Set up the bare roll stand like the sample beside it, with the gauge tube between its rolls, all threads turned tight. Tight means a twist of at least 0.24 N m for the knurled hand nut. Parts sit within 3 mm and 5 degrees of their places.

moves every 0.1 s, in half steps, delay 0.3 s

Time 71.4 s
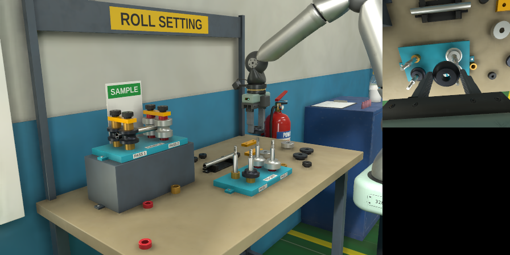C511 R548564537501600500567499574057e618461502

R454524458
R477528479
R493518493
R499506498
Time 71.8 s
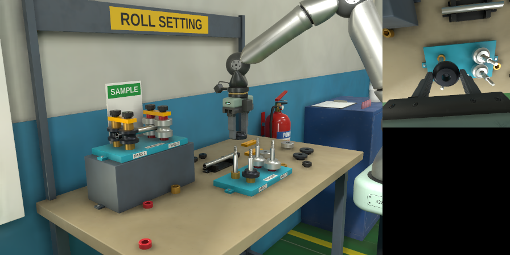C511 R534566524500600500567500574057e611463502

hold
hold
R500508500
R502520499
R500530500
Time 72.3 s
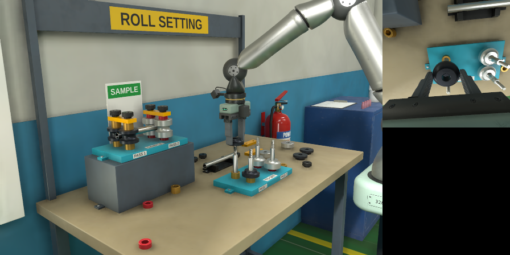C511 R532570523500600500567500574057e608465502

R500534500
R500532500
R501528502
R501534502
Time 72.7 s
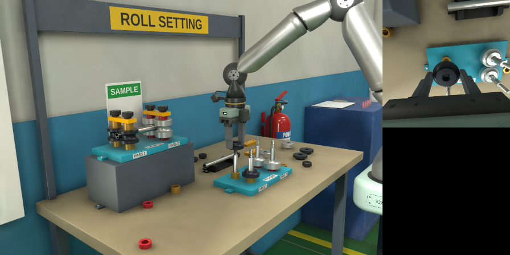C511 R532575522500600500567500574057e605467503

R502546499
R500552500
R500548500
R500536500
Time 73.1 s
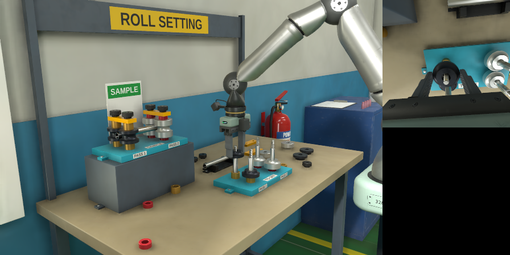C511 R532583523500600500567500574057e601469505

R500522500
R500508500
hold
hold
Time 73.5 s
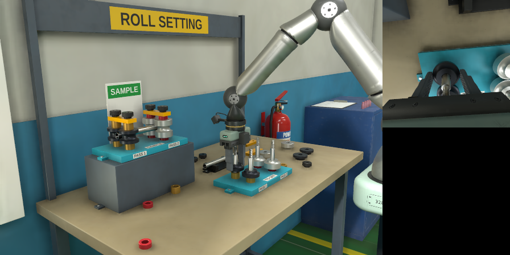C511 R532592523500600500567500574057e597472506

R500500500500500500510
R500500500500500500509
hold
hold
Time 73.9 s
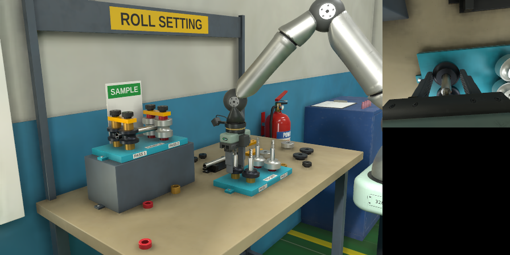C511 R532594523500600500567500574065e596472506

R502496499500498500500
R500474500500496500500
R499448503500490500500
R500420507500472500500
R499404513500454500500e549474502
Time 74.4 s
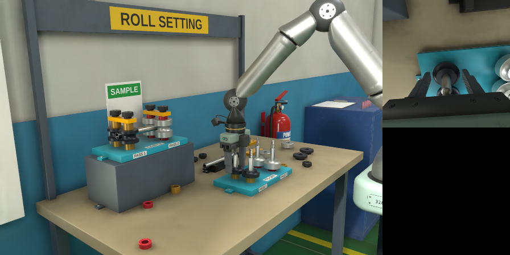C511 R532593522500600500567500574066e596472506

R496406524500444500500
R495420537499438498464
R492444555499438498500
R490468573500438500500
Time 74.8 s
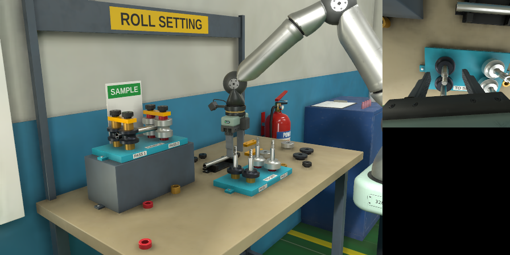C511 R532574525500600500545500589066e607466506

R489498583500436500500
R489524583500436500500
R489542580500438500500
R489550576501438502500
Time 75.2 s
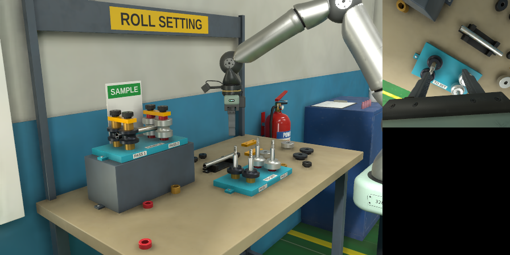C511 R530564538500600500499500600058e607468513

R490556570501436502500e484542565
R492562569500438500500
R491570568500452500500
R492572558501468502500
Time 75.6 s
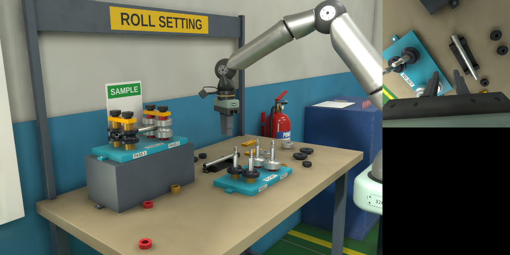C511 R527573555500600500452500588030e602477527

R494560539501484502500
R498544523
R500524507
hold
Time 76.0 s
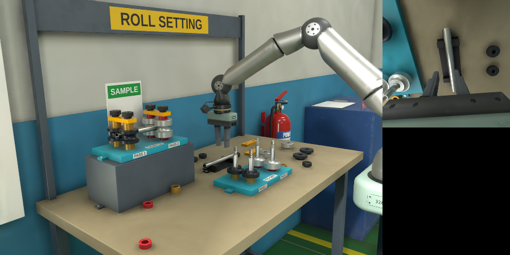C511 R526588569500600499427501568030e598487538

hold
hold
hold
R500500500500498500500
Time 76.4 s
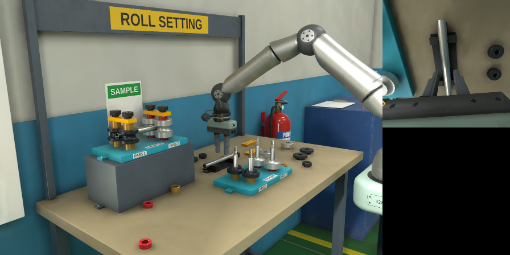C511 R525592571500600500426500568030e597489539

R500510500
R500528500
R500536500
R500534500
R500522500
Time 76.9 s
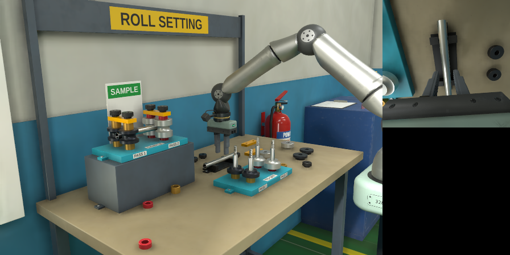C511 R525594571500600500426500567030e596490539

hold
hold
R501500502502500499470
hold
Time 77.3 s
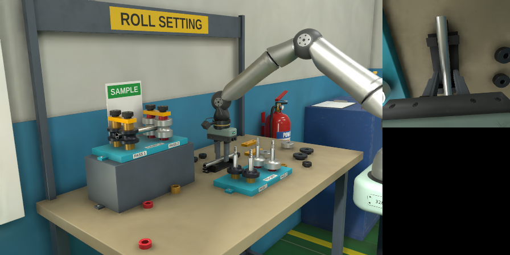C511 R525600571500600500426500567030e595492540

R500500500500500500500
hold
hold
hold
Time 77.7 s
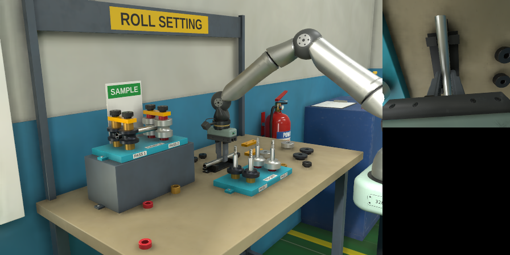C511 R525600571500600500426500567018e594492540

R500474500
R502444496
R515422476
R533414451
R547416429e559426448
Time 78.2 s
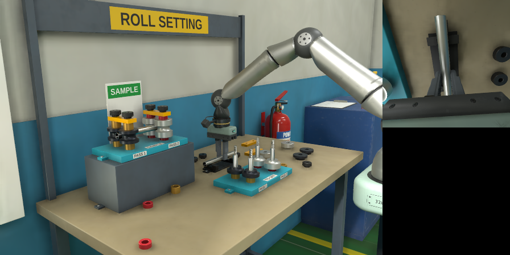C511 R526594571500600500426500567018e596489538

R556426417
R562436411
R561446406
R562460411
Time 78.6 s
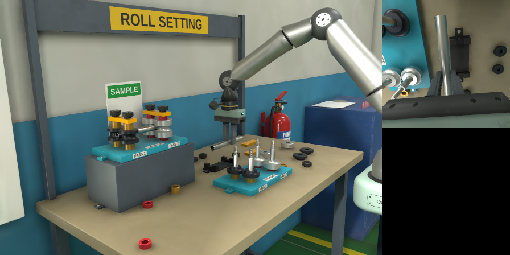C511 R535577557500600501426500567018e609473527

R555474420
R539496442
R522514467
R509514487
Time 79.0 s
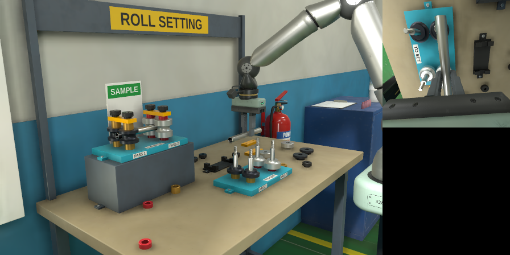C511 R548568540500600501426500567018e619464514

hold
R500500500
R500500500
R500504500
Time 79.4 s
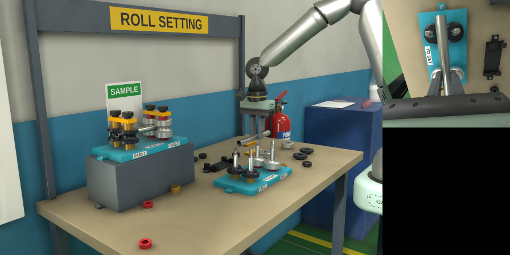C511 R552569533501600500426500567018e623461508

R500522500
R500544500
R500562500
R500568500
R500562500e474520533
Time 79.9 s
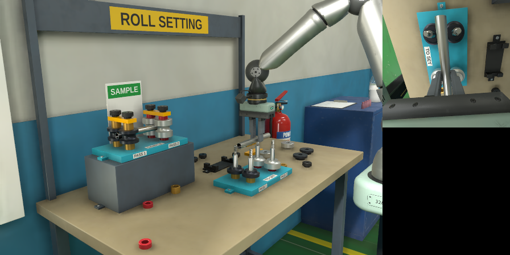C511 R552573533501600500426500567018e622461509

R502552499
R500538500
R500524500
R500510500
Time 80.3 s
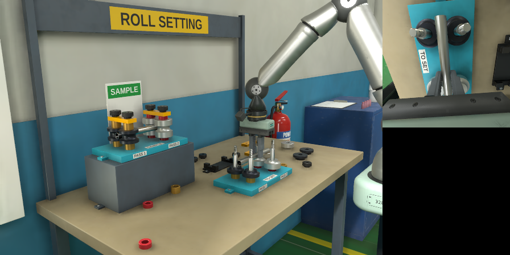C511 R552588533501600500426500567018e614466517

R500502500
hold
hold
R500502500500500500510
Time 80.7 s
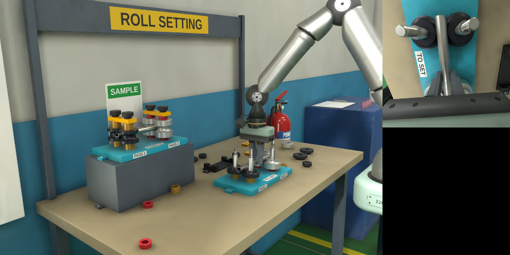C511 R552592533500600500426500567018e613468518

R500502500500500500509
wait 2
R500486500
R501462502
R506434506500504500500
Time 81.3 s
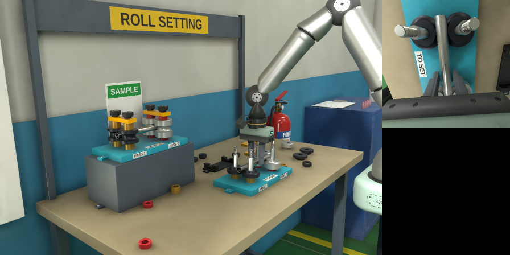C511 R552592533500600500426500567027e612468518

R513408513500510500500
R527400528500514500500
R545410545500518500500
R561434563500520500500
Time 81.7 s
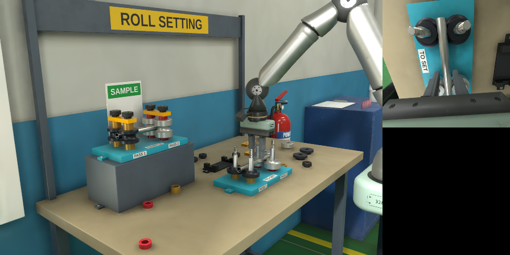C511 R553584534500600500427500568027e617465515

R573460577500522500500
R580486584499524498500
R582506583499524498500
R582520583500522500540
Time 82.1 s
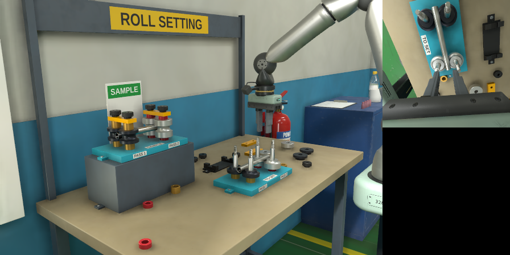C511 R564564546500600500438500578027e631458505

R582528583500522500540e514508536
R579536583502524499525e512510545
R579540580502524499500
R576544578500522500500
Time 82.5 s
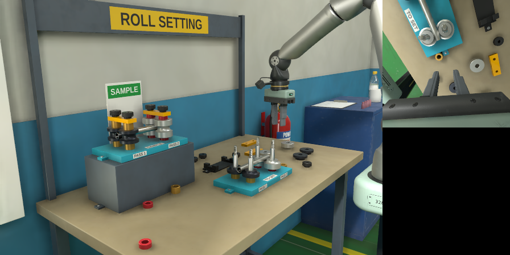C511 R582565565500600500453500588059e634459510

R576550578500522500500
R576554578502522499500
R573556574502518499500
R566556570500512500500
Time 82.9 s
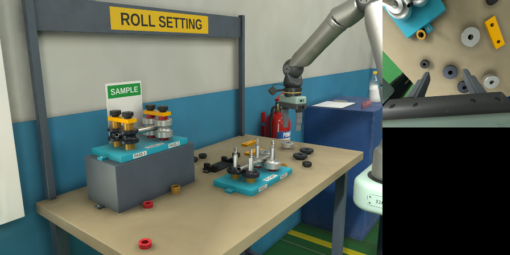C511 R599575583500600499469501595069e635463522

R557556559500508500500e518534562
R544550543
R527540528
R513526513
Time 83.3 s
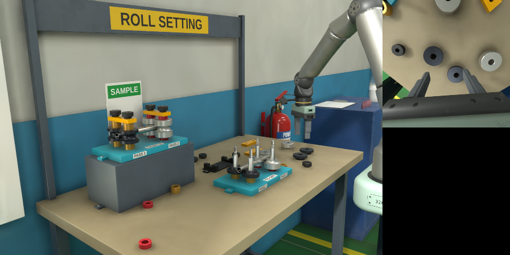C511 R614587599500600499481501598069e638470537

R505512504
hold
hold
hold
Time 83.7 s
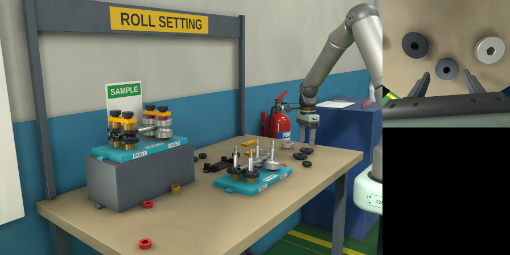C511 R619595604500600500482501598069e639474542

hold
R498518501
R498536501
R500538500
R500528500
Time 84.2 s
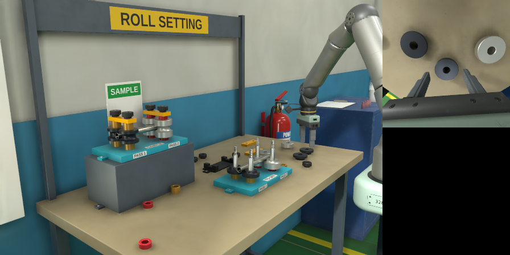C511 R619595604500600500482500598069e639475543

R500516500
hold
R500500500
R500500500500500500460
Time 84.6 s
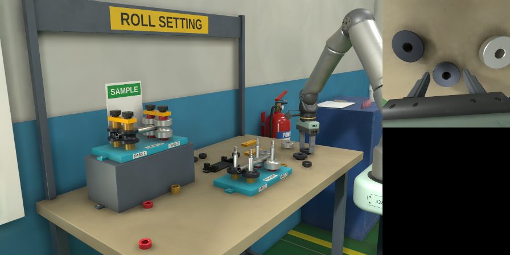C511 R619602604500600500482500598069e638477546

R500500500500500500460
R500500500500500500460
R500500500500500500490
R500500500502500499490
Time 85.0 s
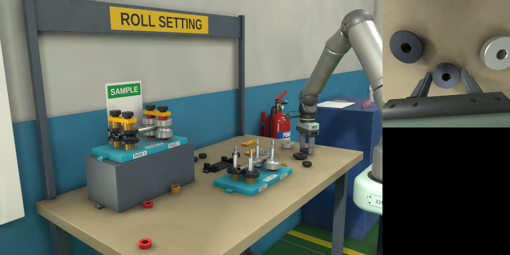C511 R619603604500600500482500598057e638478546

R500500500500500500490
hold
hold
hold
hold
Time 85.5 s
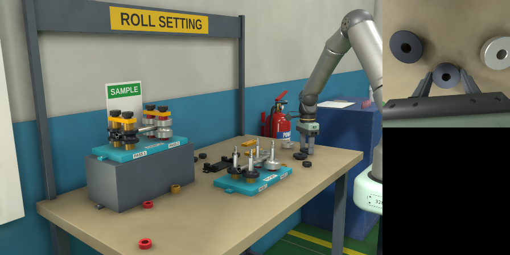C511 R619603604500600500482501598058e638478546

R496476498502502499500
R488448489500504500500
R465426468500508500500
R442420449500514500500
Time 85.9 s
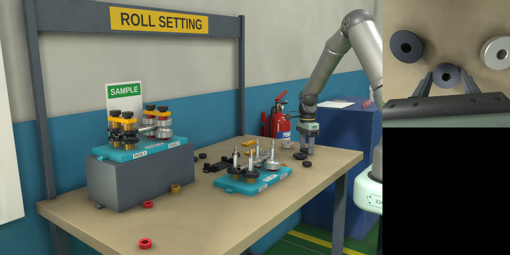C511 R619601604501600500482500598058e638477545

R426424433500522500500
R420436427500528500500
R416446423500530500500
R412452421498532501500
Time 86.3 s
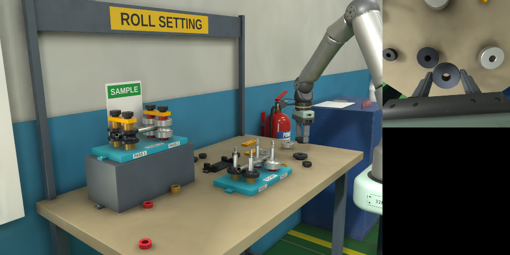C511 R607585594500600500494500600058e634467530

R412456418498532501500e490482447
R411458419500532500500e492486453
R411462419500532500500
R410466418498532501500
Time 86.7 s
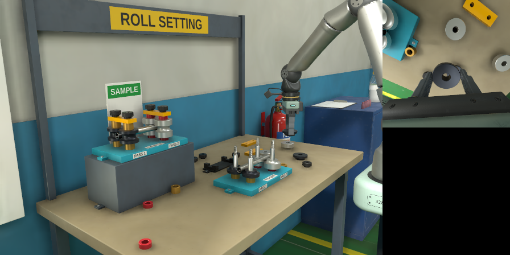C511 R588574576500600500518500598058e630462516

R408468419498532501500
R408472419500532500500
R409476416500532500500
R407478414500532500500
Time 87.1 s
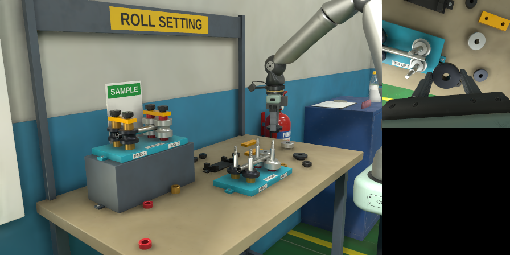C511 R569566557500600500541500591058e627460508

R409484416500528500500
R407492417499522503500e461512501
R414506424499516503500
R429518436
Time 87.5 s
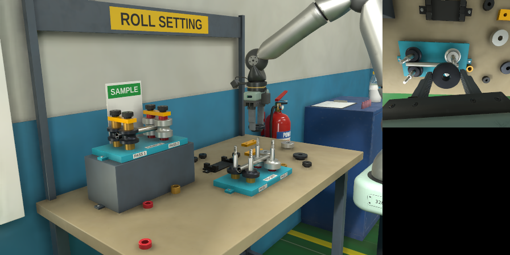C511 R548562538501600500561499579058e620461504

R452530455500504500500
R476534477
R492522495
R500506500
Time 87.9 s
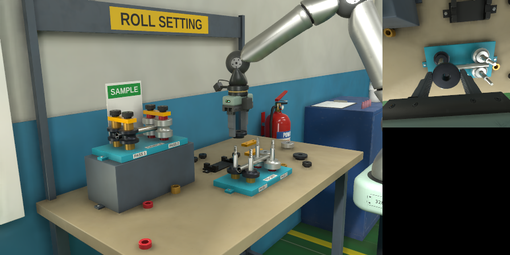C511 R533566523501600500567499574058e610464504

hold
hold
R500508500
R500520500498498501500
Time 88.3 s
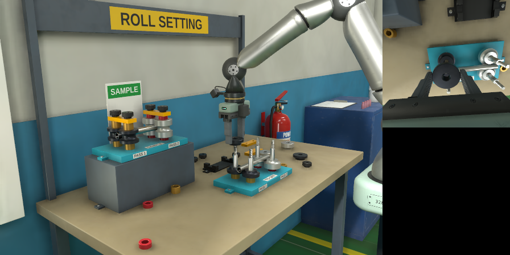C511 R532569523500600500567500574058e608465505

R500532500
R501538502
R502536499
R500530500
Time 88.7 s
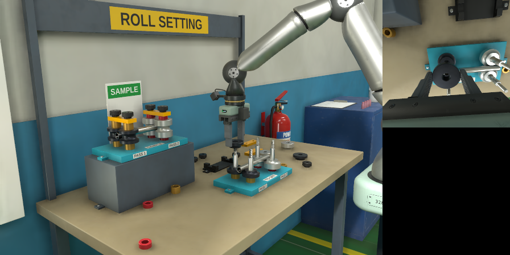C511 R532572523500600499567500574058e608466505

R500536500
R500544500
R500538500
R500526500
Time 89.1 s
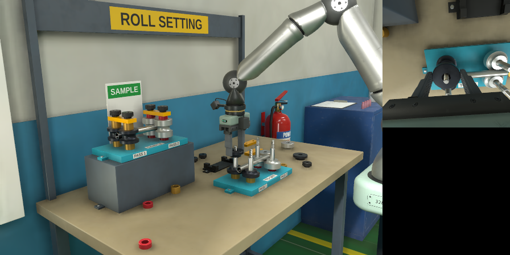C511 R532582523500600499567500574058e603469507

R500512500
hold
hold
R500500500500500500510
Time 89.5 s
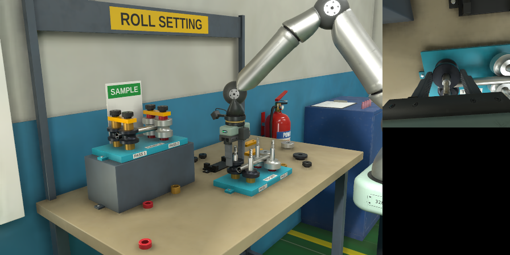C511 R532588523500600499567500574058e600471509

R500500500500500500508
hold
hold
R500494500
R500470500
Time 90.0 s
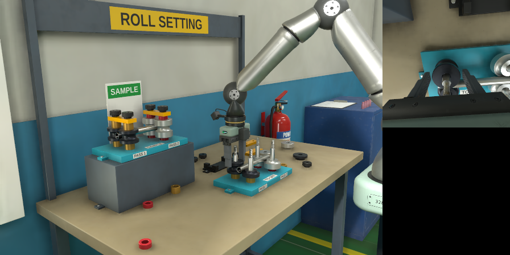C511 R532588523500600500567500574066e600471509

R501442502
R504416507e543474489
R511406517e550474489
R528426548e546480497
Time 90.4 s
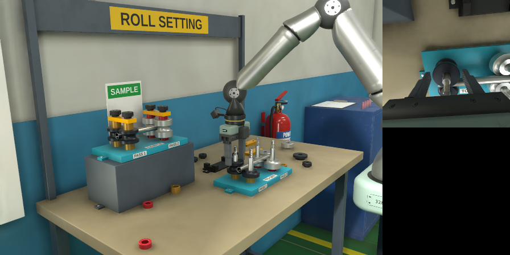C511 R532583523500600500567500574066e603468507

R548460579
R557494601
R562516605
R563530607
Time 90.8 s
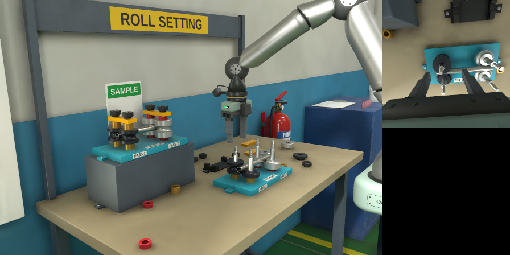C511 R536566530500600500567501574066e613464507

R563538607502500499503
R561542603e506516551
R560546602
R560550602
